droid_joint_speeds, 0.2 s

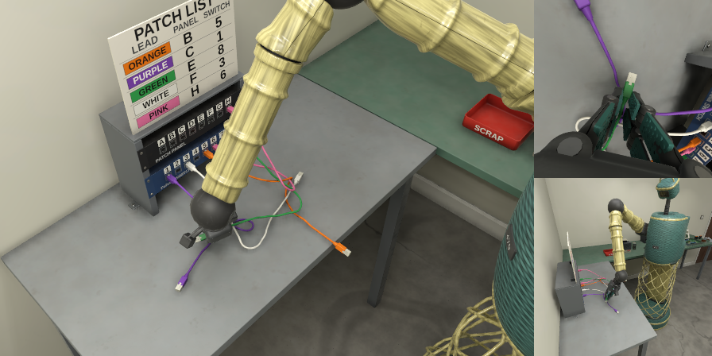R joints 121 1 23 99 -75 -50 39, 774 -127 52, 17 -43 -88, 54 -71 45, 12. Torso joints 720. Base. Camera 496 615 1029, 14 -68 -72, -98 -18 -2

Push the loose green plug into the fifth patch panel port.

[0.23, 0.54, 0.25, 0.19, 0.42, 0.06, -0.01, 1.00, -0.002, 0.000, 0.000, 0.00]
